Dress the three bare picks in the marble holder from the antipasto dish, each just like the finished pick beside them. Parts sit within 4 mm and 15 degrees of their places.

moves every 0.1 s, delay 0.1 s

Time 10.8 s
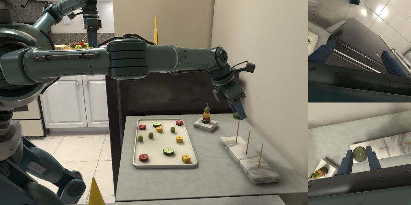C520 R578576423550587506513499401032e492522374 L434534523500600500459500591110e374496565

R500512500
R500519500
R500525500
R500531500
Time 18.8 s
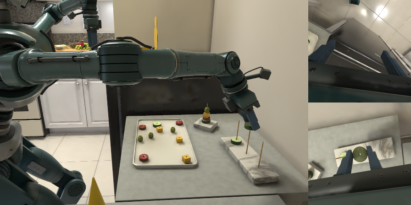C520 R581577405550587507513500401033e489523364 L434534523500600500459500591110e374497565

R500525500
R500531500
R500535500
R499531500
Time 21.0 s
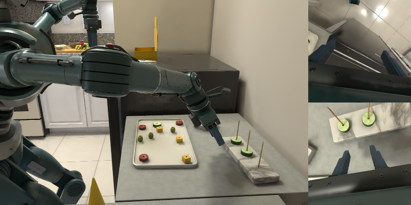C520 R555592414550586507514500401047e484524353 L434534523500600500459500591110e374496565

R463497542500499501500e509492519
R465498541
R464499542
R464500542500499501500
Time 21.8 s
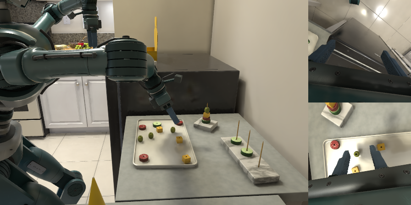C520 R524591448550586508516500401047e492522373 L434534523500600500459500591110e374496565

R471505534
R478504528
R484505520500499501500
R492503510
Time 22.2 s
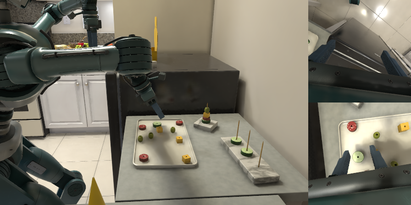C520 R512592463550586508516500401047e494523388 L434534523500600500459500591110e374496565

R498501503
hold
hold
R501509498500500500497
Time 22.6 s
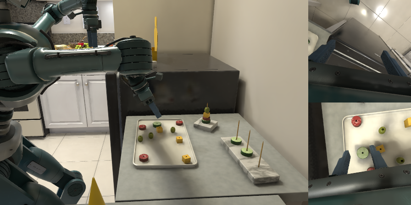C520 R510593465549587508517500401047e494523390 L434534523500600500459500591110e374496565

R502517497500500500496
R502522497
R501521499500500500497e501509504
R499517500
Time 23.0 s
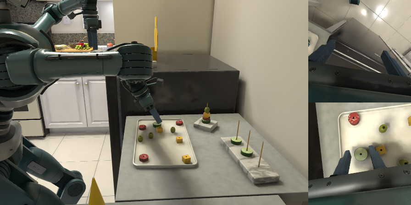C520 R511600464549587508517500401040e494527390 L434534523500600500459500591110e374496565

R500510500
R500506499
hold
hold
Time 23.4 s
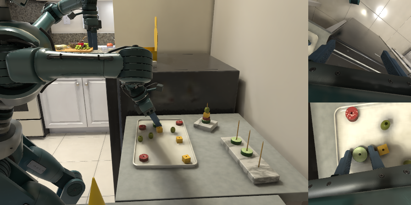C520 R511604464549587508517500401040e494529391 L434535523500600500459500591110e374496565

R500500500500500500497
R500500500500500500496
hold
R500500500500500500497
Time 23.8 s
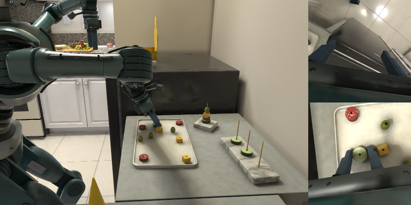C520 R511604464549587508517500401036e494529391 L434534523500600500459500591110e374496565

hold
R500500500500500500497
hold
hold
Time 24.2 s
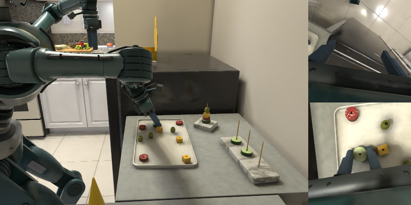C520 R511604464549587508517500401032e494529391 L434534523500600500459500591110e374495565

R500498500
R501491499
R502482497
R506474492
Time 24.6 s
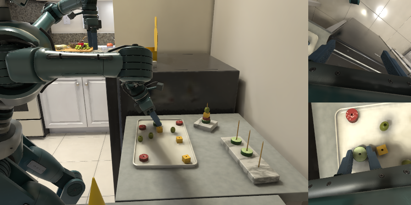C520 R511602464549587508517500401032e494528391 L434534523500600500459500591110e374495565

R511469485
R518468475
R523471468e493482465
R526476463500501500500e491486463
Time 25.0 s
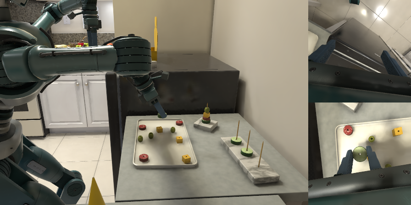C520 R517589456549587508517500401032e493522382 L434535523500600500459500591110e374496565

R526480461e489491462
R527484460e488496463
R528487458e486498463
R528489458500501499500e485499465
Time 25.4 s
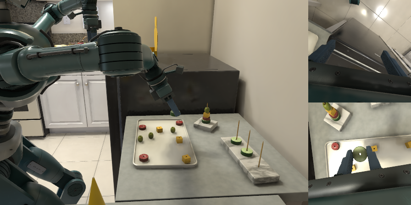C520 R528581440549587508516500401032e489518366 L434534523500600500459500591110e374496565

R528490457
R528493458
R529493458500501500500
R529494458
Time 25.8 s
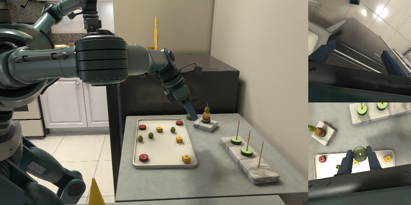C520 R540577422550586508515500401032e483518352 L434534523500600500459500591110e374496565

R529495458
R530496458499501500500e491502487
R531497459e494500492
R532498461e496500495
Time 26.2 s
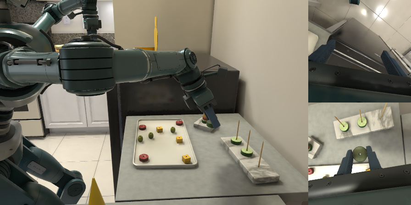C520 R553575404549587507514500401032e478520344 L434534523500600500459500591110e374496565

R533498462500501499500
R533499468
R531500475
R526501486
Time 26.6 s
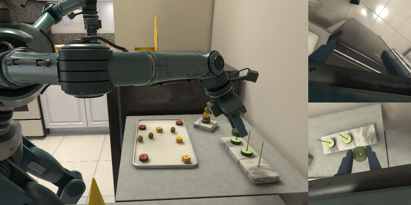C520 R567575390550587507513500401032e478521344 L434534523500600500459500591110e374496565

R520500494
R510500498
R503500499
hold
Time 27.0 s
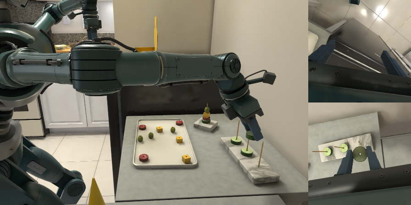C520 R574575387550586506513500401032e481522348 L434534523500600500459500591110e374496565

R500500500
R502500501
R509500502
R516501503
R519502503
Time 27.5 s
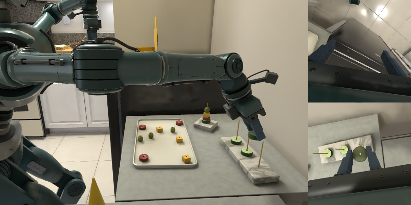C520 R577575387550586506513500401032e482522349 L434534523500600500459500591110e374496565

R516503502
R510504501
R505505501
R502508500
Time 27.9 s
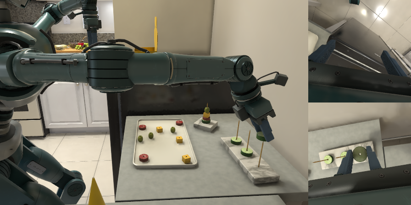C520 R582577388550587506513500401032e486523356 L434534523500600500459500591110e374496565

R500512500
R500519500
R500525500
R500531500
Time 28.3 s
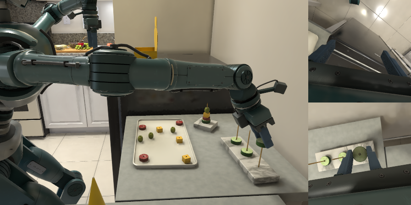C520 R583583388550586506513500401032e486525357 L434534523500600500459500591110e374496565

R500534500
R500531500
R499526500
R499517500
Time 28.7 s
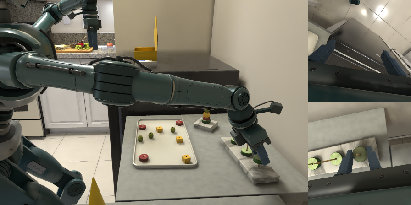C520 R583596388550586506513500401032e487531359 L434534523500600500459500591110e374496565

R500510500500500500516
R500504500
hold
hold
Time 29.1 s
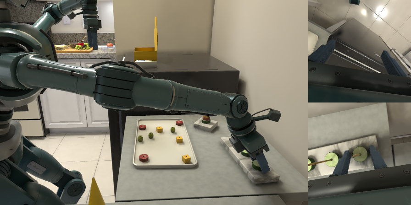C520 R583600388550586506513500401048e488533360 L434534523500600500459500591110e374496565

R500500500
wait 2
R492497499e496492491
R483493499
R473488500
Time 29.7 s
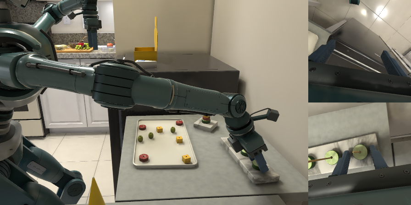C520 R581599388550586506513500401048e487532358 L434535523500600500459500591110e374496565

R467487505
R465487517
R466488530500501501497
R470490540
